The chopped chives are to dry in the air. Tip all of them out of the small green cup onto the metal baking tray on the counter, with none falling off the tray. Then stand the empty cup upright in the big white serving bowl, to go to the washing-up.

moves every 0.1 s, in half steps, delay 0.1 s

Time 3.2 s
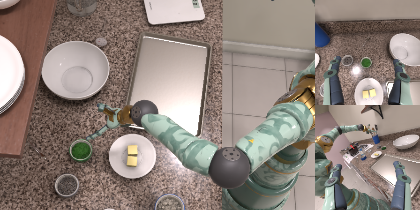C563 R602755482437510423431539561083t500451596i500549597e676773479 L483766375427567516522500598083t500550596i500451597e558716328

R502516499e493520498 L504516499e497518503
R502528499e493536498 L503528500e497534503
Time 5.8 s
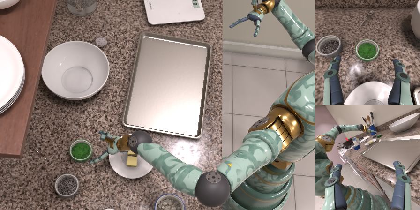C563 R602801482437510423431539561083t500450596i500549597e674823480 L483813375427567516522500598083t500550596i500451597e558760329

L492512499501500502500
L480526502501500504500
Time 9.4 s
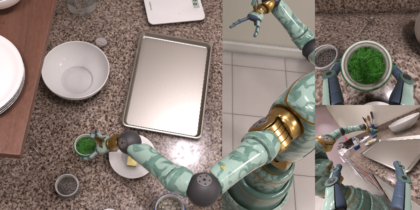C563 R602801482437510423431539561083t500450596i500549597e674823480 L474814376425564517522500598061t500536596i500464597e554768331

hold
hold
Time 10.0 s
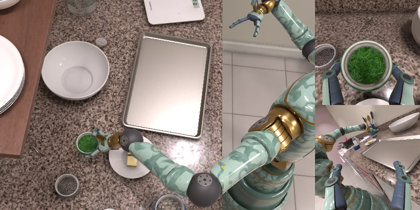C563 R602801482437510423431539561083t500450596i500549597e675823480 L478812380425564518524500597061t500536596i500464597e555766330

L577484563500510500500
L583488568500516500500
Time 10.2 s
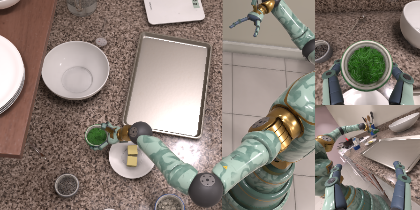C563 R602801482437510423431539561083t500450596i500549597e675823480 L486811387426564521527500596061t500536596i500464597e556765330

L583494568500520500500
L583498568500524500500
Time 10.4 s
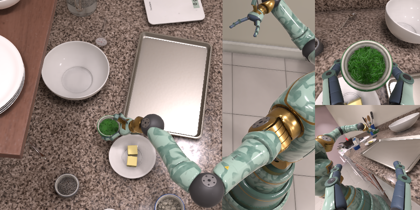C563 R602801482437510423431539561083t500450596i500549597e674823480 L495810394428564526534500594061t500536596i500464597e556765330

L582502569500526500500
L582504569500530500500
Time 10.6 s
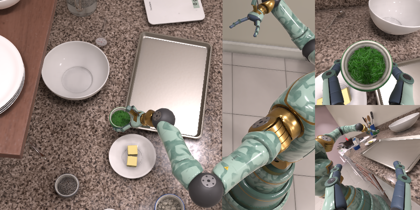C563 R602801482437510423431539561083t500450596i500549597e674823480 L504810402431564533543500590061t500536596i500464597e555767330

L582508566500536500500
L575508562500538500500
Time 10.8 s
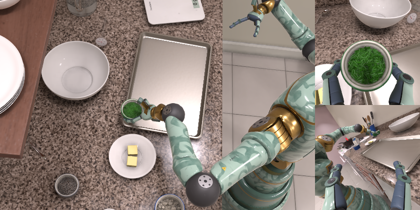C563 R602801482437510423431539561083t500450596i500549597e674823480 L513811410435564542554500584061t500536596i500464597e553770331

L569508557502538499500
L563508551502538499500
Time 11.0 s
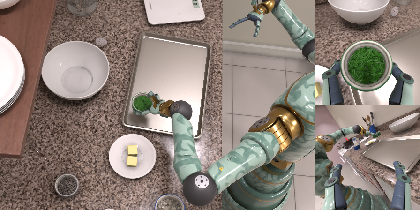C563 R602801482437509423431539561083t500450596i500549597e674823480 L518812415440564548563500578061t500536596i500464597e553771332

L559508546500538500500
L554506543500538497500
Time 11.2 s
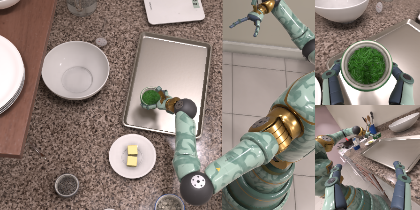C563 R602801482437510423431539561083t500450596i500549597e675823480 L527814422450564558576500565061t500536596i500464597e551777334

L548504540499536493500
L540504534494530484500
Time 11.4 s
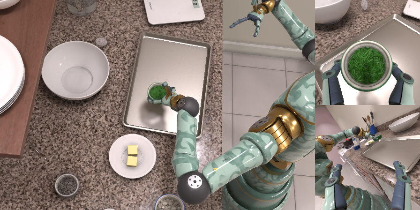C563 R602801482437509423431539561083t500450596i500549597e675823480 L531814425458565563582499557061t500536596i500464597e550779335

L534502529489526478500
L528500526486520472500
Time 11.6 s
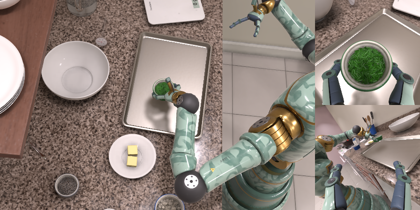C563 R602801482437510423431539561083t500450596i500549597e675823480 L536815430472571565589493546061t500536596i500464597e548786339

L524500521484514469500
L520498517482510468500
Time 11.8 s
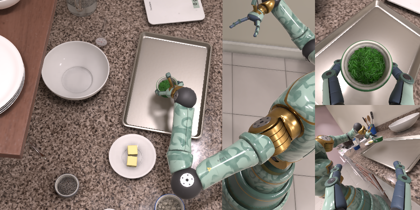C563 R602801482437510423431539561083t500450596i500549597e675823480 L538815432484577561590485541061t500536596i500464597e546791343

L516498512482508468500
L514496509481504469500
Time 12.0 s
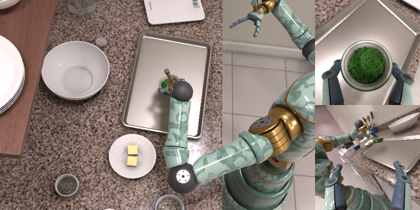C563 R602801482437509423431539561083t500450596i500549597e675823480 L540815434496583556589477540061t500536596i500464597e545794348

L509496508479500467500
L507498505479496467500
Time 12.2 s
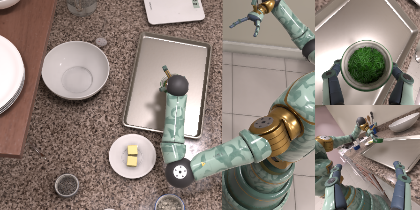C563 R602801482437509423431539561083t500450596i500549597e675823480 L541815435507586550586469542061t500536596i500464597e543796353

L504498502482492468500
L500498500484490469500
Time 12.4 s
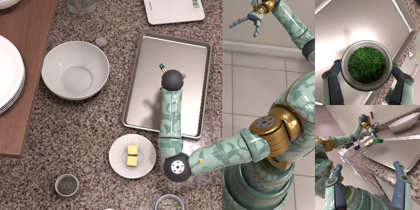C563 R602801482437509423431539561083t500450596i500549597e675823480 L542815435516588544580462546061t500536596i500464597e542797357

L500498500484488469500
L500498500484488469500
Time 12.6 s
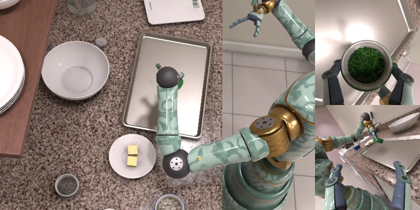C563 R602801482437509423431539561083t500450596i500549597e675823480 L542815435525589539573456552061t500536596i500464597e542798360

L499498498484488469500
L500498497485486468500
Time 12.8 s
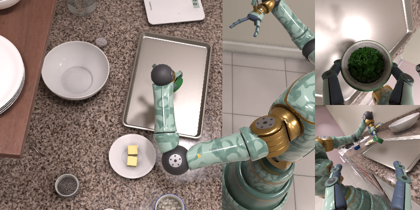C563 R602801482437509423431539561083t500450596i500549597e675823480 L541815435534587535565451558061t500536596i500464597e542799362

L502498499487486467500
L500498500487488467500
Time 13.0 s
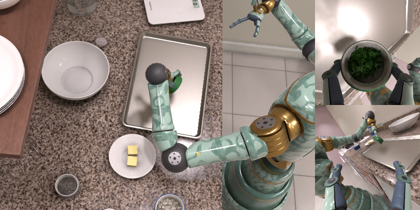C563 R602801482437509423431539561083t500450596i500549597e675823480 L542815435543584533556447564061t500536596i500464597e542799364

L500500500487488467500
L502500499489486467500
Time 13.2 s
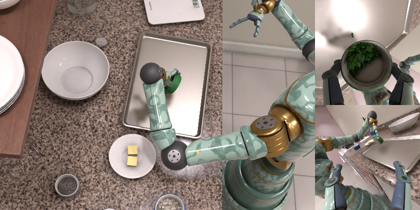C563 R602801482437509423431539561083t500450596i500549597e675823480 L541815435550581531548444568061t500536596i500464597e541800365

L500498497489486467500
L500496497489488467500
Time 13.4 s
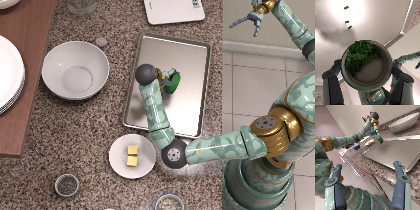C563 R602801482437509423431539561083t500450596i500549597e675823480 L541815435560574531534442573061t500536596i500464597e542801367

L502494499491488465500
L502492499494486466500
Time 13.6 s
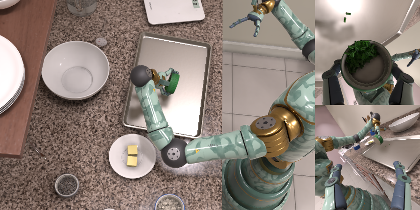C563 R602801482437509423431539561083t500450596i500549597e675823480 L541815435568566531523440577061t500536596i500464597e542802368

L502490499494486466500
L502488499494488466500
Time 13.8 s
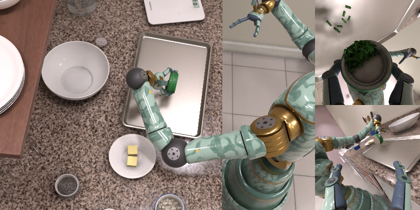C563 R602801482437509423431539561083t500450596i500549597e675823480 L541814435574558533511440579061t500535596i500464597e542803368

L502486499494488466500
L500486497495488464500
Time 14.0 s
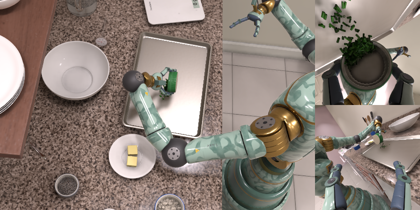C563 R602801482437509423431539561083t500450596i500549597e675823480 L541812435580549535500441581061t500535596i500464597e542804368

L500486497497488466500
L502486499497486466500
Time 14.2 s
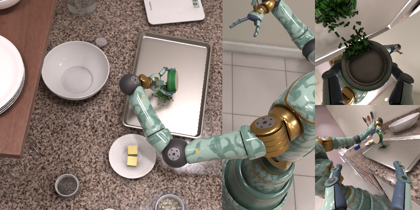C563 R602801482437509423431539561083t500450596i500549597e675823480 L541811435584538539488443582061t500535596i500464597e543805368

L503484497498486464500
L503486497500488463500
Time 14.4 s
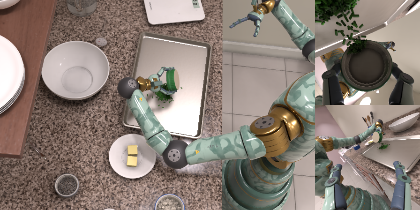C563 R602801482437509423431539561083t500450596i500549597e675823480 L541809435586527543476447581061t500535596i500464597e544806367

L503486497501488465500
L503488497501488467500
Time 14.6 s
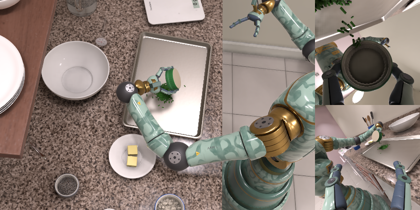C563 R602801482437509423431539561083t500450596i500549597e675823480 L541808435587515547466450580061t500535596i500464597e544808366

L503490497501488470500
L502492499501492477500
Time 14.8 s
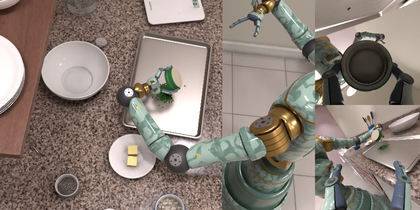C563 R602801482437509423431539561083t500450596i500549597e675823480 L541806435586505551457455578061t500535596i500464597e545809365

L502494499502494485500
L503496500501496492500
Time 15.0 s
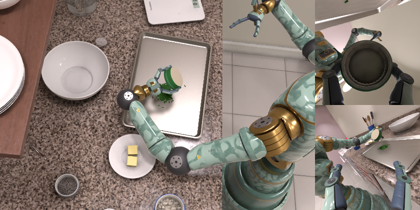C563 R602801482437510423431539561083t500450596i500549597e675823480 L541806435585500552453457577061t500535596i500464597e546810364

hold
hold
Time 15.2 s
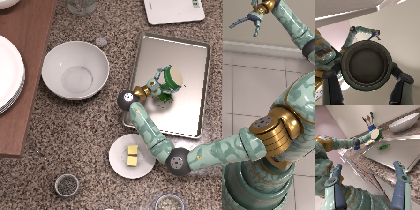C563 R602801482437509423431539561083t500450596i500549597e675823480 L541806435585498553451458576061t500535596i500464597e546810364

L503498497498500510500
L503496497497500521500
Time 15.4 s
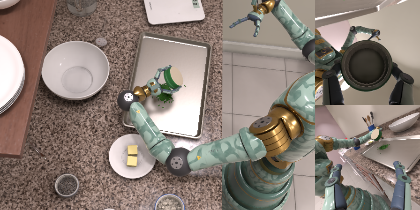C563 R602801482437509423431539561083t500450596i500549597e675823480 L541806435585499553451458577061t500535596i500464597e546810364

L502494499497500530500
L500492500495502534500
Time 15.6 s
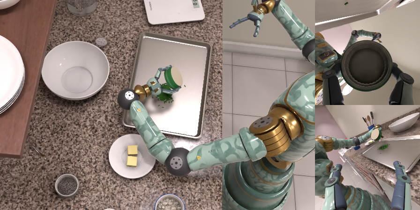C563 R602801482437509423431539561083t500450596i500549597e675823480 L541806435584510553457453577061t500535596i500464597e545808363

L500492500495502537500
L499490498493500538500
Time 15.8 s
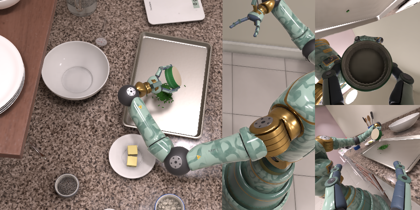C563 R602801482437509423431539561083t500450596i500549597e675823480 L541805435582523552464450579061t500535596i500464597e544805363

L496490498493500538500
L494488500495500539500
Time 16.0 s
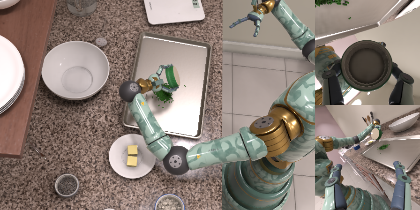C563 R602801482437509423431539561083t500450596i500549597e675823480 L540805435578535551472447580061t500535596i500464597e543802363

L492488499496500538500
L489488499495500537500
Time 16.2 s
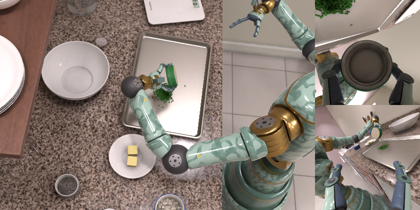C563 R602801482437509423431539561083t500450596i500549597e675823480 L539804435572547551479445581061t500535596i500464597e542800362

L486486499493500538500
L482486500493500538500
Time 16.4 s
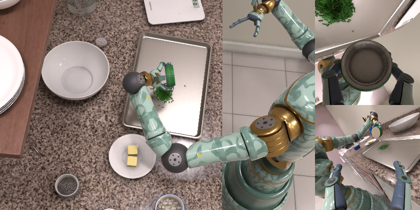C563 R602801482437509423431539561083t500450596i500549597e675823480 L537803435565558549487444582061t500535596i500464597e541798363

L476486500495500537500
L472486501495500537500
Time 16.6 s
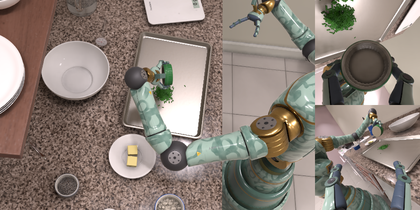C563 R602801482437509423431539561083t500450596i500549597e675823480 L534802435556568548495445583061t500535596i500464597e540795364

L466486501493500538500
L460486500493502538500
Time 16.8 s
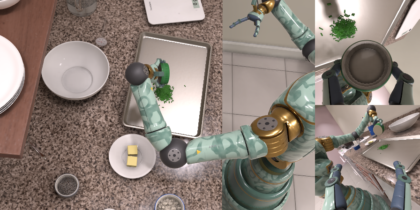C563 R602801482437509423431539561083t500450596i500549597e675823480 L530800436546576546503447585061t500535596i500464597e540793366

L455486500495500537500
L450488501495500537500
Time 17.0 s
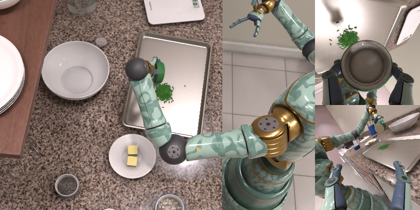C563 R602801482437509423431539561083t500450596i500549597e675823480 L524799436535583544510450586061t500536596i500464597e539791367

L446490502493500538500
L443490502495500539500
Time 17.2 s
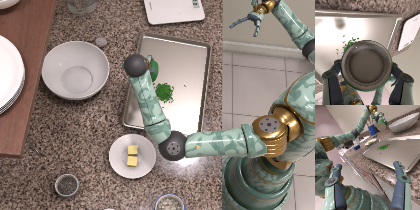C563 R602801482437509423431539561083t500450596i500549597e675823480 L520799436526587543516452587061t500536596i500464597e539790368

L440492502495500539500
L438494502495500537500
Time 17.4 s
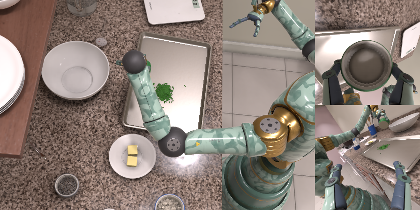C563 R602801482437509423431539561083t500450596i500549597e675823480 L511798436510591540524458588061t500536596i500464597e538787371

L438496502495500537500
L438498502493500538500
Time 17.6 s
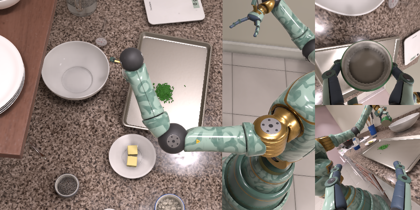C563 R602801482437509423431539561083t500450596i500549597e675823480 L504798437497592539529464589061t500536596i500464597e538785373

L439498503495502539500
L439498503495502539500
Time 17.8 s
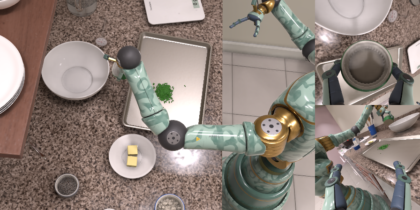C563 R602801482437509423431539561083t500450596i500549597e675823480 L498798437487592537533469589061t500536596i500464597e538785374

L439502500493500538500
L439502500495500537500
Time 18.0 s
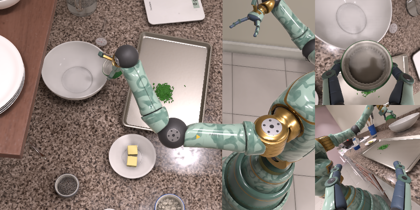C563 R602801482437509423431539561083t500450596i500549597e675823480 L489798437471589534538478590061t500536596i500464597e538784376

L443504502496500538500
L446506502496500538500
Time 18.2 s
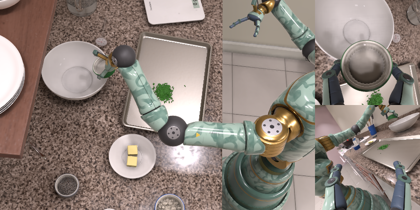C563 R602801482437509423431539561083t500450596i500549597e675823480 L482799438459585533541485590061t500536596i500464597e538784377

L452506500493500535500
L457506500495500531500
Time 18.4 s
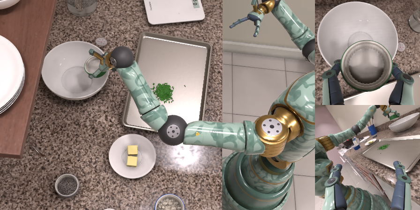C563 R602801482437510423431539561083t500450596i500549597e675823480 L476800438448580531543493590061t500536596i500464597e538784378

L469504501497500524500
L482504500499500517500
